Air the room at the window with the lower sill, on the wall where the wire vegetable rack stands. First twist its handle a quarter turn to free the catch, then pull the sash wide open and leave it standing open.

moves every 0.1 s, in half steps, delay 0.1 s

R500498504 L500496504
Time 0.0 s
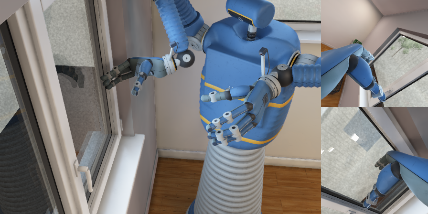C537 R454701562438526426424507565154t526483696i537667699m507668700r478668694e494606649 L539677479404529498499505600154t526517696i537333699m507332700r478331694e708653495

E500491
E500470
E500448
E500440
E500454
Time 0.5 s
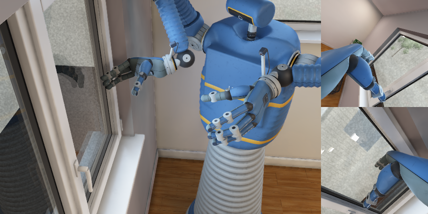C537 R454701562438526426424506565154t526483696i537667699m507668700r478668694e494606649 L539677479404529498499505600154t526517696i537333699m507332700r478331694e708653495

hold
hold
hold
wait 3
L500498504
R500502504 L500502504
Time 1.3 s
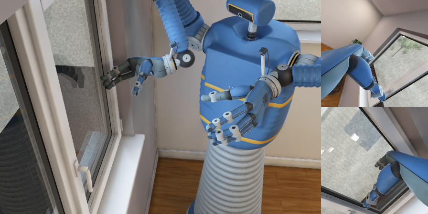C537 R454701562438526426424506565154t526483696i537667699m507668700r478668694e494606649 L539677479404529498499505600154t526517696i537333699m507332700r478331694e708653495

R500514504e495520492 L500514504e493516496
R500530504e497536493 L501528506e493532496
R500546504e495552492 L501544506e493548496
R500556504e494560487 L500554504e492554495
R500560504e494562484 L500560504e490556494
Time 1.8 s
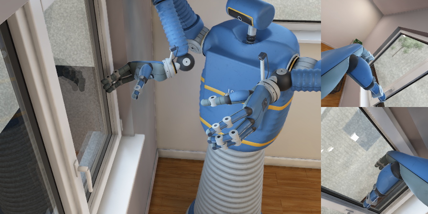C537 R454707562438526426424506565154t526483696i537667699m507668700r478668694e494611649 L539683479404529498499505600154t526517696i537333699m507332700r478331694e708657495

R500558504e494560487 L500556504e492556495
R500552504e496558491 L500550504e493554496
R501548506e496556495 L500546504e493552496
R501548506e496556495 L501548506e492550497
R501546506e497554498 L501546506e492550497
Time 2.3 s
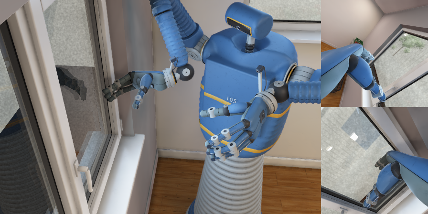C537 R454720562438526426424506565154t526483696i537667699m507668700r478668694e494623648 L538696479404529498499505600154t526517696i537333699m507332700r478331694e708669494

R500548504e496554495 L500546504e492550497
R500548504e496554495 L500546504e492550497
R500550504e495556492 L500548504e492550497
R500548504e496554495 L500546504e492550497
R500548504e496554495 L500546504e492550497
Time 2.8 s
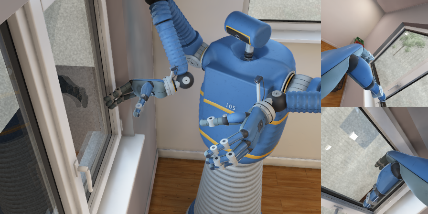C537 R454732562438526426424506565154t526483696i537667699m507668700r478668694e494636648 L539708479404529498499505600154t526517696i537333699m507332700r478331694e708682494

R500546504e496554495 L500546504e492550497
R500544504e497554498 L500544504e494548498
R501536503e498550506 L500536504e496546500
R501524503e500538507 L500522504e494534501
hold
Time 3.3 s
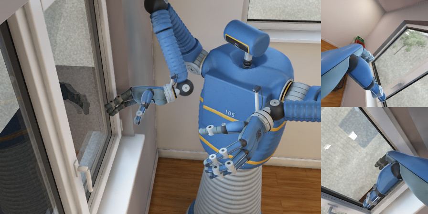C537 R454741562438526426424506565154t526483696i537667699m507668700r478668694e494646649 L538717479404529498499505600154t526517696i537333699m507332700r478331694e708692495

hold
hold
hold
hold
R498500496506498502500t500507502i500493501m500493500r500493500 L501498498
R499500487517496504500t500511502i500489501m500488500r500488500 L504496493
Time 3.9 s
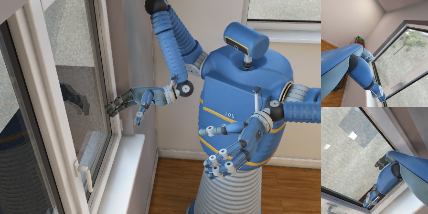C537 R454741562438526426424506565154t526483696i537667699m507668700r478668694e494647649 L539717479404529498499505600154t526517696i537333699m507332700r478331694e708693495

R498500473529494507500t500511501i500487500m500488500r500488500 L507494485
R498500463538492507500t500512500i500488500m500488500r500488500 L510492480498502499500
R497502456542490508500t500510499i500488500m500488500r500488500 L511490476
R497502453544488509500t500511500i500487500m500488500r500488500 L512490474498502499500
R497502453544488509500t500512500i500488500m500488500r500488500 L511490476
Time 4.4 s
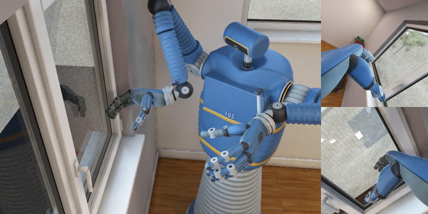C537 R453743555440538430422490561122t527500698i537648700m507650700r478650694e498645646 L540717475404529499500505600154t526517696i537333699m507332700r478331694e711695495

R496502455546486510500t500513500i500488500m500488500r500488500 L508490477
R496500455544486509500t500511500i500487500m500488500r500488500 L508490477497502501500
R498500454544486509500t500510500i500488500m500488500r500488500 L509490478
R498502454544486509500t500510500i500488500m500488500r500488500 L511490476
R500504452544484509500t500510500i500488500m500488500r500488500 L512490474500500500500
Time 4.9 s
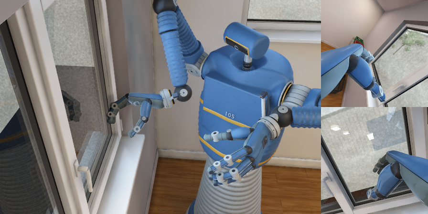C537 R453745544443558442418464544082t527519698i537625700m507629700r478629694e506644640 L542715468404529500502506600154t526517696i537333699m507332700r478331694e715699496

R497504453543484511500t500509500i500488500m500488500r500488500 L511490476
R497502453543482511500t500509500i500488500m500488500r500488500 L509490475498502499500
R497502453542482512500t500510500i500495500m500489500r500490500 L509490475
R498502454540482511500t500510500i500496500m500495500r500495500 L511490476
R500504452540480511500t500504500i500499500m500499500r500497500 L511490476
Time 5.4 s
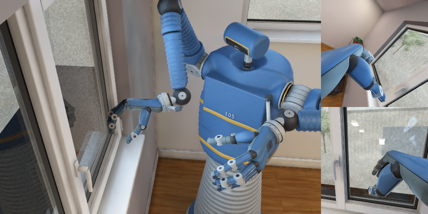C537 R452747535444570456417448521052t527532698i537610700m507611700r478612694e510644636 L544714463405530501504506600154t526517696i537333698m507332700r478331694e717700497

R498504454540480511500t500506499i500493499m500497499 L511488476497500501500
R498506454540478511500t500502500i500499500m500498500 L508490479
R496506455539478513500t500507499i500497499m500498499 L506492483498502499500
R497506453539476513500t501517497i500493498m500496499 L505494489
R497506453538476515500t500502500i501500500m500499500 L504494493
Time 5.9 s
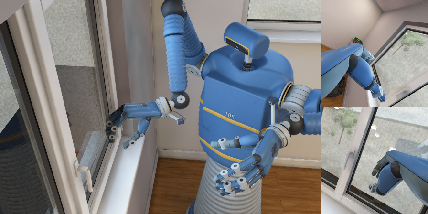C537 R451749524444577472421439492040t527540698i537606699m507608699r478609694e514645630 L546713457405530502504507600154t526517696i537333698m507332700r478331694e720702497

R498506454536474514500t500506499i500498500m500498500 L504494498
R499506457535474515500t499492502i500506502m500503501
R497506456534472517500
R496508457533472519500
R496508457532472520500
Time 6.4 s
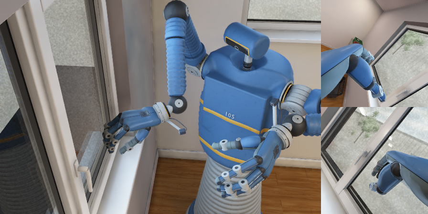C537 R451751514439578484432439460036t526544698i537606700m507607699r478609694e516647624 L547713455405530502505507600154t526517696i537333698m507332700r478331694e720702498

R498508458530472519500
R497506460529470521500
R497506460529470521500
R495508463527468524500
R495508463527468524500
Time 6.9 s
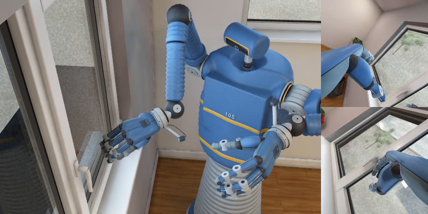C537 R449753505431571490452444433039t526542698i537607700m507608699r478609694e519649619 L546713455405530502505507600154t526517696i537333698m507332700r478331694e720702498

R495510466524468525500e490522470
R493508467523470527500e489524469
R492508469522470528500
R490508470521470530500
R490510470518470531500
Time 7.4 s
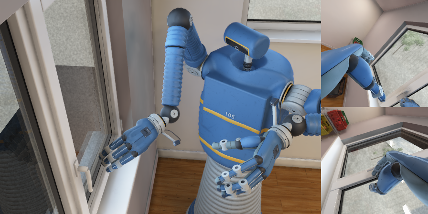C537 R447754495419557486483454413039t526542698i537607700m507608699r478609694e520652613 L546713455405530502505507600154t526517696i537333698m507332700r478331694e720702498

R491510473517470532500
R488510474516470534500
R487508475515470536500
R486508477514472535500
R485508479512472536500
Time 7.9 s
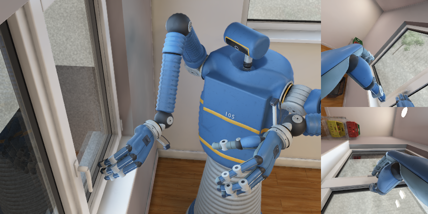C537 R444755488412540475510465407039t526542698i537607700m507608699r478609694e518656609 L547713455405530502505507600154t526517696i537333698m507332700r478331694e720702498

R484510480511474538500
R481508481510476540500e473542464
R481508481510478540500
R479506482508478540500
R477508481508478540500
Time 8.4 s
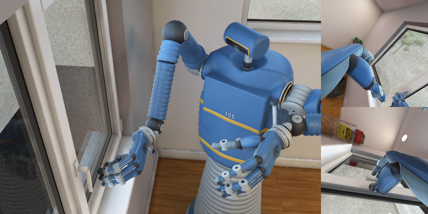C537 R440756482410515459538482409039t526542698i537607700m507608699r478609694e513664603 L546712455405530502505507600154t526517696i537333698m507332700r478331694e720702498

R473506478506480542500
R469504478506484539500
R466502476503488533500
R465498477503492521500
R467494481501496510500
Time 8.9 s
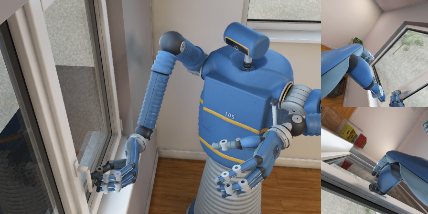C537 R435756476415493448552498415039t526542698i537607700m507608699r478609694e511671597 L546713455405530502505507600154t526517696i537333698m507332700r478331694e720702498

R479494489
R489494498500500500500
hold
hold
hold
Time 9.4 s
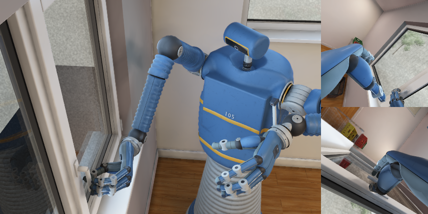C537 R431756472416489446554501416039t526542698i537607700m507608699r478609694e509674595 L547712455405530502505507600154t526517696i537333698m507332700r478331694e721702498

hold
hold
R498496506 L498494506
R497494508 L499492509
L499492509
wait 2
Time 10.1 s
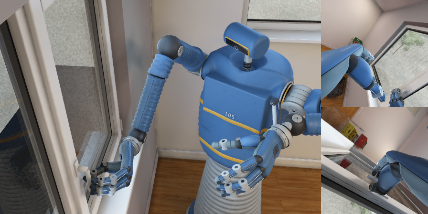C537 R430755473416490446554501416039t526542698i537607700m507608699r478609694e509674595 L546712456405530502505507600154t526517696i537333698m507332700r478331694e720702498

hold
Rt500502500i500498500m500499500r500499500
R497496501t500506500i500494500m500495500r500495500
R492494497
R489494495t500505500i500494500m500495500r500495500
R488494497t500504500i500494500m500495500r500495500
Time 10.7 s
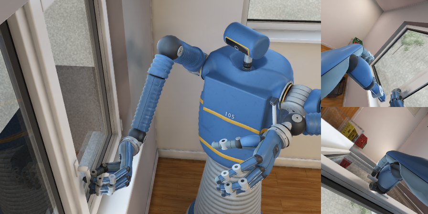C537 R430755472416490446554501416029t526548698i537602700m507604699r478604694e508674595 L546712456405530502505507600154t526517696i537333698m507332700r478331694e720702498

R491496499t500504500i500494500m500495500r500495500
R494496501t500504500i500494500m500495500r500495500
Rt500504500i500494500m500495500r500495500
Rt500504500i500493500m500495500r500495500
R500494512507500500500t500504500i500496500m500495500r500495500
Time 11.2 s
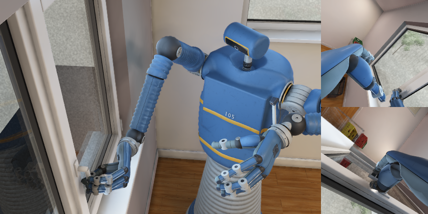C537 R428755471416490446554501416015t527554698i537593700m507596700r478597694e508675595 L546712456405530502505507600154t526517696i537333698m507332700r478331694e720702498

R500494519516500501500t500504500i500499499m500499500r500499500
R501488532529498499500t500501500i500496499r500499500e513462527
R502486542539496499500t501511496i499487496m500495498r500497499
R504480550544496497500t502524491i499478493m500491496r500496498
R503478554547496497500t503531487i499470489m500487494r500494498
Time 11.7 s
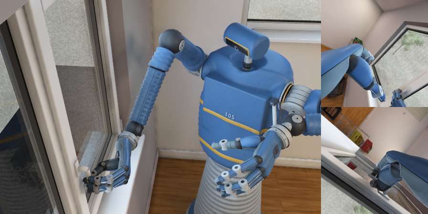C537 R429755473417499444555515418011t527560697i537597702m507596701r478594694e511668599 L546712455405530502505507600154t526517696i537333698m507332700r478331694e720702498

R504472557547496497500 L502494508
R504470557548496495500t503528489 L500494507
R503466554547496497500
R505464548547496497500
R503460544545496496500
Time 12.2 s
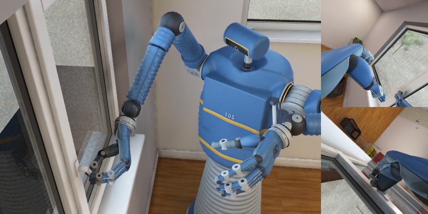C537 R430752482419521445558542431009t527561696i538596702m506596701r478594694e512655614 L546712456405530502505507600154t526517696i537333698m507332700r478331694e720702498

R499454542543496496500e356526593
R499450542541496495500e366542569
R500446538542494494500e396550533
R500442533542492494500e425554499
R499442528542492494500 L501496506
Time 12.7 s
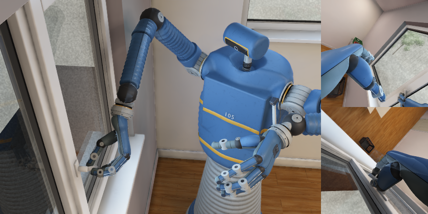C537 R431745488422544455562563454009t527562696i538596702m506597701r478593694e486659632 L546712456405530502505507600154t526517696i537333698m507332700r478331694e721702498

R498440522542494494500
R498438518539496494500
R499440513538496496500
R499442509535496496500 L501496506
R498444506533498497500
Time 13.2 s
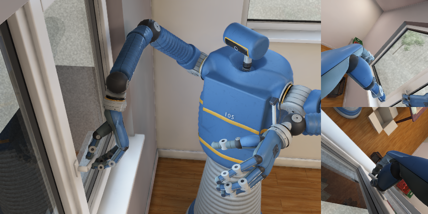C537 R431738491427560467568570477009t527562696i539596702m506597701r478592694e485666622 L546712456405530502505507600154t526517696i537333698m507332700r478331694e721702498

R498450503527500498500
R500458504518500502500
L500496504
hold
R501478506 L501494506
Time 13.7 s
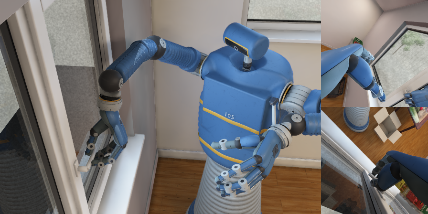C537 R431734492430568477571570491009t527562696i539596702m506598701r478591693e491677604 L546712456405530502505507600154t526517696i537333698m507332700r478331694e721702498

R501480506496500502500
R500480504 L501496506
hold
hold
L500496504
R506482506
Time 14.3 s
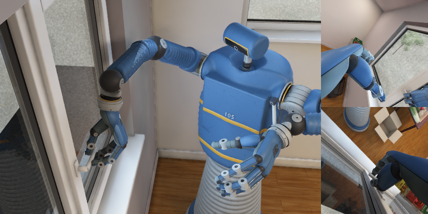C537 R431734492430567477570570491009t527562696i539596702m506598701r478591693e492678603 L546712456405530502505507600154t526517696i537333698m507332700r478331694e721702498

R516482505496498502500
R530482505496494502500
R549484505497490501500
R569486506497488501500
R588482511497484501500
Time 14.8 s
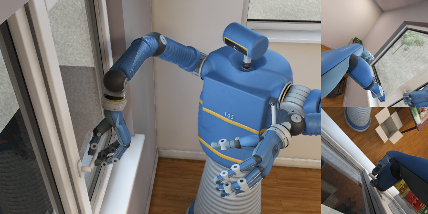C537 R435734491430567475570571494009t527562696i539595702m506598701r478590693e492674606 L546712456405530502505507600154t526517696i537333698m507332700r478331694e721702498

R603484513498480499500
R614488518498478496500
R623490523499476494500
R627490528500476493500
R626488533503476492500 L500496504
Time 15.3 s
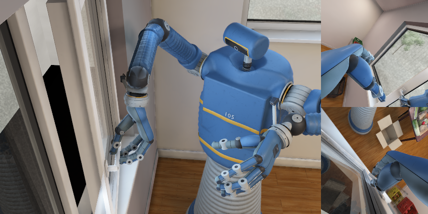C537 R457734493434566464570571504009t527561696i539595702m506597701r478590693e495663615 L546712456405530502505507600154t526517696i537333698m507332700r478331694e721702498

R626488537504476490500e502484520
R621488541504476490500e500486519
R619488547504476490500
R617488551504476490500
R618488556506478490500
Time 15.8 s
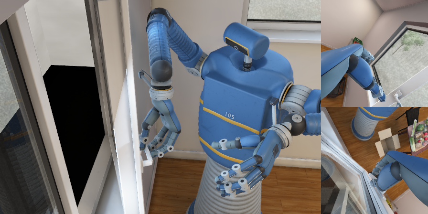C537 R487734501446569452570568520009t527562696i539595702m506598701r478591693e498653628 L546712456405530502505507600154t526517696i537333698m507332700r478331694e720702498

R617488562506478490500
R615488566508478491500
R610488570507478493500
R605488574507478493500
R603488577508478491500
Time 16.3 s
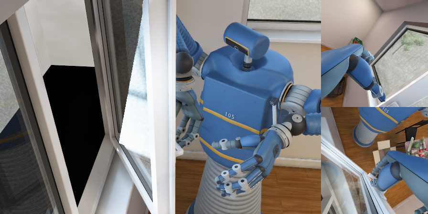C537 R509734512457572446567566534009t527562696i539595702m506598701r478591693e499649635 L546712456405530502505507600154t526517696i537333698m507332700r478331694e720702498

R601488583510478492500
R599488587510480492500
R594490591510480492500
R592490594510480492500
R587490598512480493500
